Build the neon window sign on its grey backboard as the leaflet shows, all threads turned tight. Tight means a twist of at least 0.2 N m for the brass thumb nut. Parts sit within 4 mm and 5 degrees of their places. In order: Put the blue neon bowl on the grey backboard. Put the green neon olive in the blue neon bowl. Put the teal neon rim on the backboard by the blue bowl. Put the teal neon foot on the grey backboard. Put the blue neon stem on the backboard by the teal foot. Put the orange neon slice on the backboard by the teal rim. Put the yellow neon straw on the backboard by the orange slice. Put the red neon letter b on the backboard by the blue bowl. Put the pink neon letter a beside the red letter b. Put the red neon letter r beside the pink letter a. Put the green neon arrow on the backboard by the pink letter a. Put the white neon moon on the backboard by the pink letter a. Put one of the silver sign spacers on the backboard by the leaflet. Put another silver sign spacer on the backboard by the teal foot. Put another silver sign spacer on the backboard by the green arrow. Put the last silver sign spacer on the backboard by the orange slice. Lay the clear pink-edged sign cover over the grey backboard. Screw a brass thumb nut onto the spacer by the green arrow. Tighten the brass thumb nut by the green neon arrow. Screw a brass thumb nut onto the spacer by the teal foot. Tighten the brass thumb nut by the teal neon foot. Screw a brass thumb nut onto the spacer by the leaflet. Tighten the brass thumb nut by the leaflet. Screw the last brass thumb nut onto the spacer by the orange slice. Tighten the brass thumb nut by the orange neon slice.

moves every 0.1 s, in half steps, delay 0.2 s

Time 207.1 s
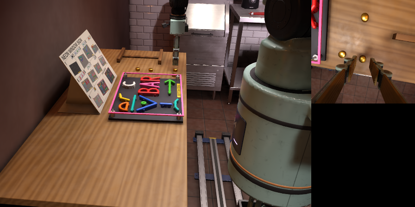C528 R533658669500600499505501600042e553488589

hold
hold
R503514497
R504528495
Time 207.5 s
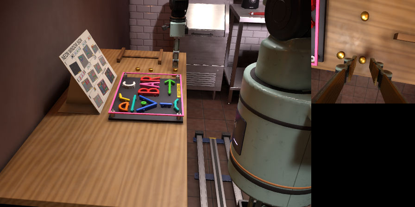C528 R533660668500600500505500600042e553490589

R503538497
R501536498
R500522500
hold
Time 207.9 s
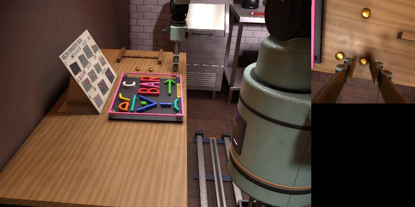C528 R533666668500600500505500600042e553493590

R500500500
R500500500500500500472
hold
hold
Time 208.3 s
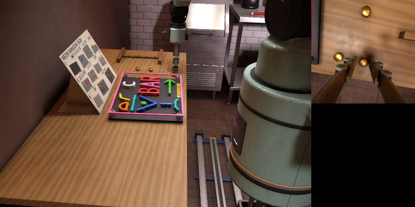C528 R533668668500600500505500600042e553495591

hold
hold
hold
hold
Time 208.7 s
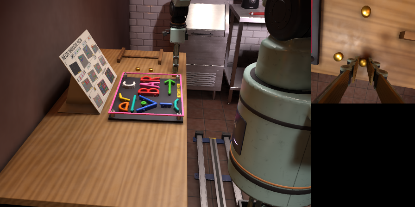C528 R533668668500600500505500600025e553496591

hold
R500486500
R500466500
R501440498
R501422498500496500500
R501420487498484499500
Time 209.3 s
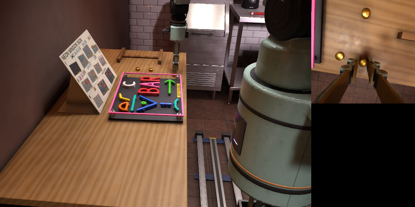C528 R533663668500600501505499600025e553493590

R500430473497468497500
R498460453497448497500
R500486439496430499500
R501500432497424500500
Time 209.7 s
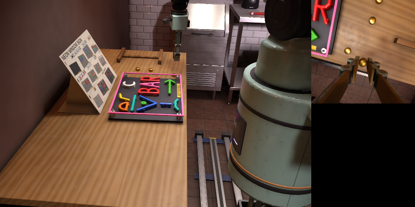C528 R534648664500600502488498599025e554478585

R500500431497422500500
R500498431498422499500
R500500433497422497500
R501498432496422499500
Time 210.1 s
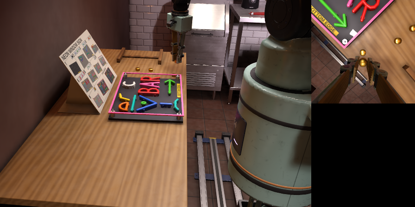C528 R534647649499600502436498577025e552469581

R501500435496424499500
R501504438496428499500
R499510443497436497500
R499522465498460499500
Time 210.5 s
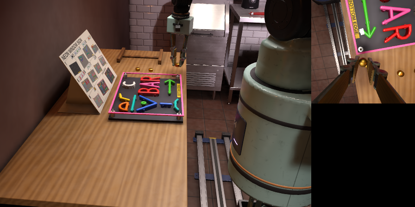C528 R534647635500600501405499530025e551462577

R500530484497484500500
R501528498
R500516500
hold
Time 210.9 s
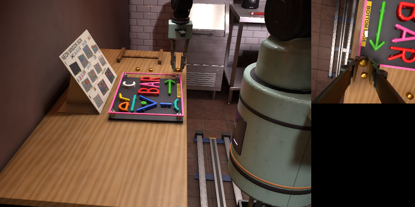C528 R534652629500600500400500505025e549462576

R500500500
hold
hold
R501504498
R501508498
